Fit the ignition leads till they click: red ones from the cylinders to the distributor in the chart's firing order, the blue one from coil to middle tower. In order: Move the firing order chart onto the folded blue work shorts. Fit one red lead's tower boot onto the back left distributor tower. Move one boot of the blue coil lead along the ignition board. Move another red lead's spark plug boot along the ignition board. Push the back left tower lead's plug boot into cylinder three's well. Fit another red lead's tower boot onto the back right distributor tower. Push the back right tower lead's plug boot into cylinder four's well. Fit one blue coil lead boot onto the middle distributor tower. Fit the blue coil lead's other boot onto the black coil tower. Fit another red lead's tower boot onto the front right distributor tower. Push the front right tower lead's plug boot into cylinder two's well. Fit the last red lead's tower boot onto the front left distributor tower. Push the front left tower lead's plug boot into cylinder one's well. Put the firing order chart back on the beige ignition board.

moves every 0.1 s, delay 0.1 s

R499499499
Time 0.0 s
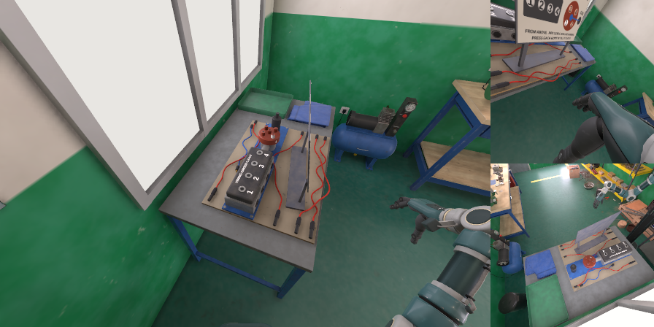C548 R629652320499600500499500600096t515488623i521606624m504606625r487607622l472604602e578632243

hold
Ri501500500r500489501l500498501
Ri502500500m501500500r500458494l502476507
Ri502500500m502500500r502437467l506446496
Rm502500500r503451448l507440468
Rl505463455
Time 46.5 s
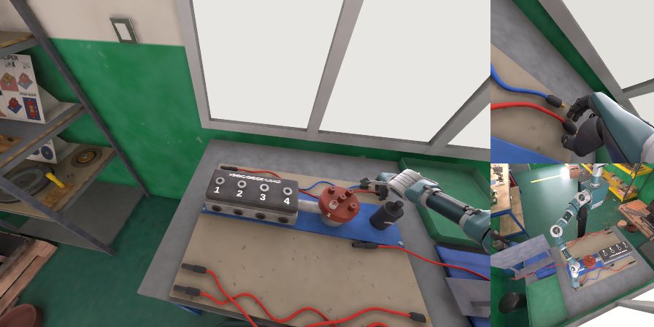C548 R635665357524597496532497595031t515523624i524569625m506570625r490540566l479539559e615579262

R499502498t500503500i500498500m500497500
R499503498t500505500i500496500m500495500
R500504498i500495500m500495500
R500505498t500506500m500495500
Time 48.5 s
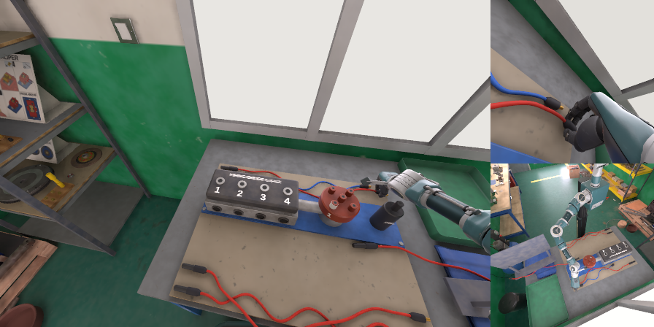C548 R636665358523597498531495595013t515533624i523562627m506561625r490540561l479540555e616580262

R499497495498498503500i497479492r500501497l500500498
R499486496497497507500
R501470498497496511500
R502458500498494515500t502527490i496484494r500501498l500501498
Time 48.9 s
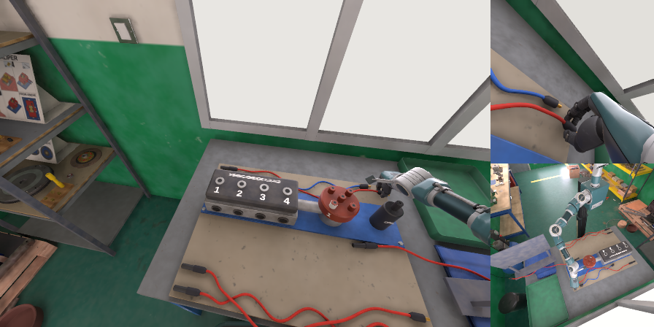C548 R635661357517598496529499596012t515532624i525559627m506559625r490541558l479540553e616578261

R502453501499493517500t502524491i497486494m500489495
R502451501499493518500t503527490i496484494
R502451501498493518500m499488494r499501499l500501499
R501452501498493519500t503527489i496485494
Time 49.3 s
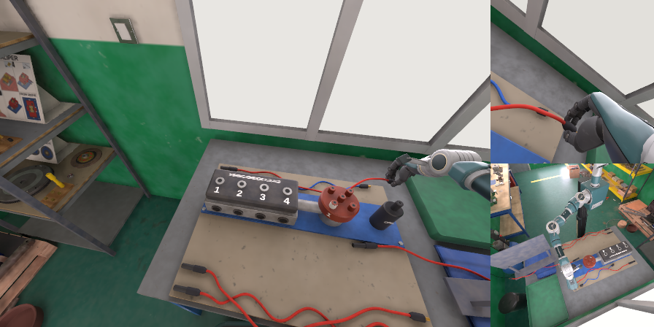C548 R636643358493600494519507598012t514531624i524558626m507559625r490542557l478541551e618571258

R499455501498493519500r499502499
R496459500499493518500
R491464498499493518500t503524491i498486495m500490496
R486469497498493518500t502522493i498488496m500492497
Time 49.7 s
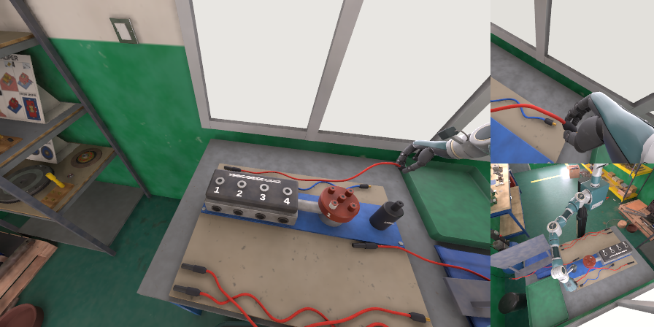C548 R635625358468594490506512599012t514531624i524558626m506559624r489543556l478542551e617569262

R481476495498493518500t503524491i498487495m500491496
R477482494498493518500t503526490i497485494m499489495
R472488492498493518500t503524491i497487495m499490495e493501513
R467492491498493518500t502522492i497488496m499491496
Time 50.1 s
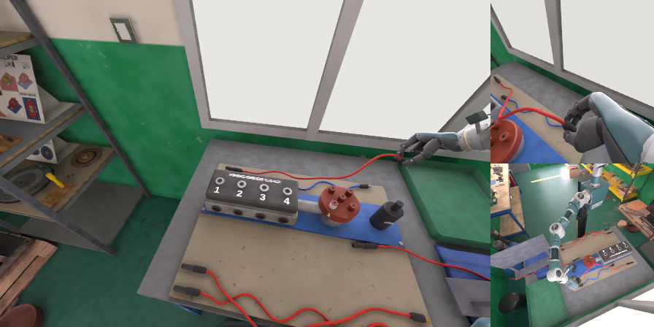C548 R626615356446583484493514599012t514531624i525558626m506559624r489543556l478542551e614569269

R462498490498493518500t502522493i498489496
R458503489498493518500t502520493m500493497
R456505488498494518500t502522493i498488496m500492497
R456505488498494518500t503525491i497488495m499491496
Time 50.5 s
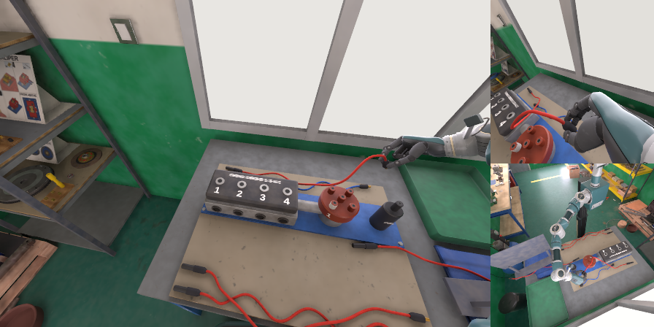C548 R610614353429566476479513597013t514531624i525558626m506559624r489543556l478542551e614573268

R456506488499493517500t503523492i497489496
R455506489499493517500t503524491i497488495e497514500
R455506489498494518500t503522492i498489496e496516499
R456506489498494518500t502520493m500492497e492524499
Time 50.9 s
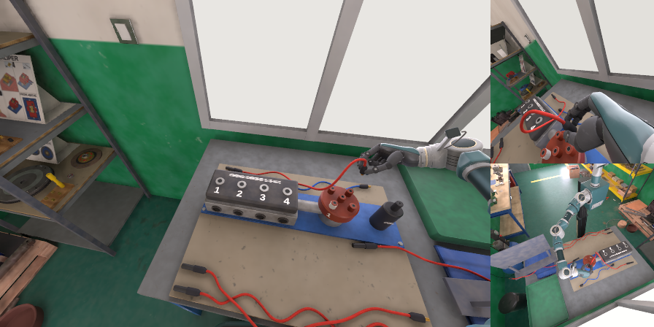C548 R591616348418546467467508594013t514531624i524559626m505559624r489543556l478542551e614578265

R460508489499494517500e489529501
R465509490499494515500e486530503
R475511493499496510500e486527504
R484514495499498505500e487523504
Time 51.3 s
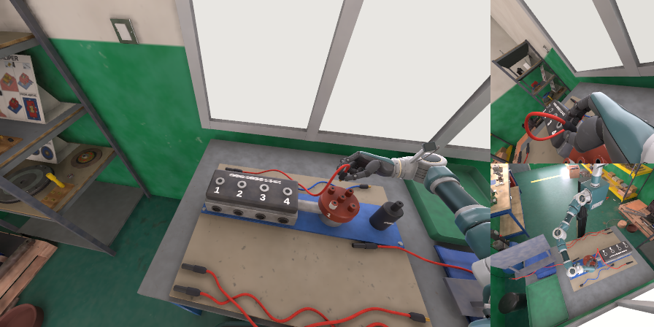C548 R576619344412526459458501591013t514531624i525558626m506559624r489543556l478542551e611589264

R492516497500499502500e488518504
R496515498
R498509499
hold
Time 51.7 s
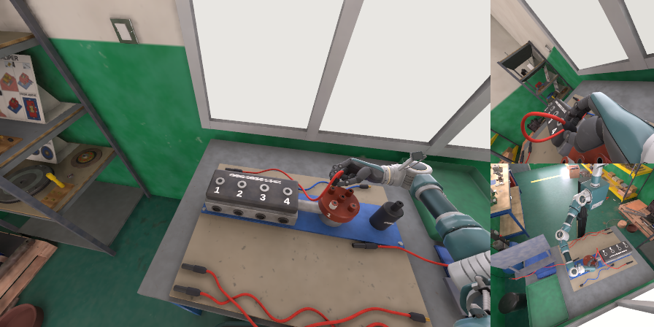C548 R573625344412523458457500590013t514531624i525558626m506559624r489543556l478542551e606596265

hold
hold
hold
hold
hold
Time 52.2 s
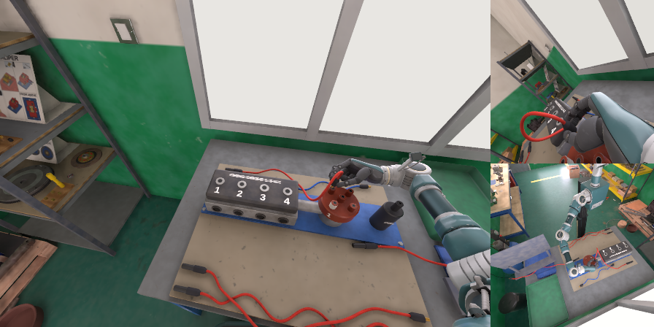C548 R573626344412523458457500590013t514531624i525558626m506559624r489543556l478542551e606597265

Rt503521493i497490497
hold
R500500498
R502500498
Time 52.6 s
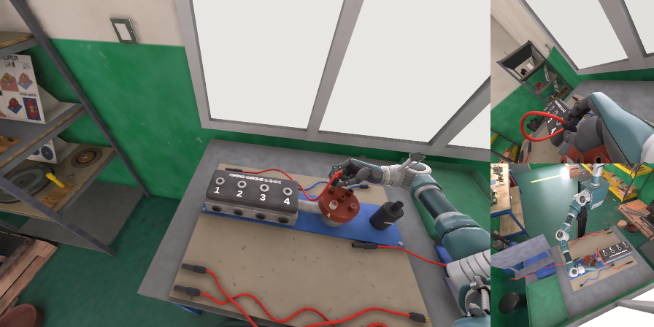C548 R573626344412523458457500590013t514531624i524559627m506559624r489543556l478542551e606597265

R504500498
R502500498
R500502498
R498504499
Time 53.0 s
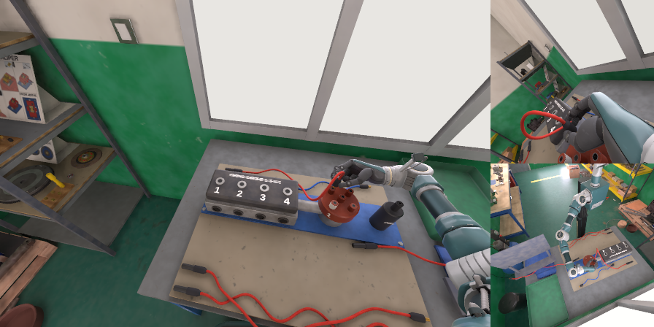C548 R575626343412523458457500590013t514531624i524559627m506559624r489543556l478542551e606597266

R498505499500500499500
R497503499499500497500
R498502499499500496500
R498502499499500496500
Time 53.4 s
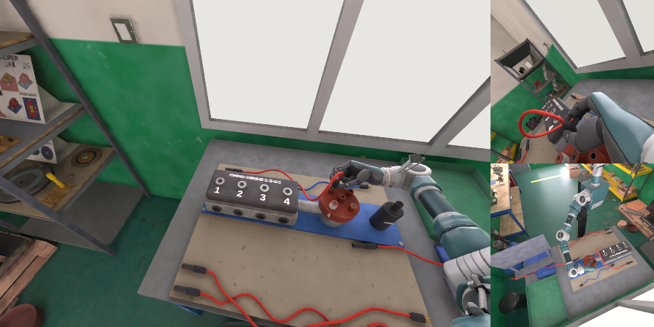C548 R574628344413525458457502590013t514531624i524559627m506559624r489543556l478542551e606597266

R498501499499500496500
Rt503523492i498488496m500490496
Rt503525491i498487496m500489495
Rt503528489i497486495m499488494
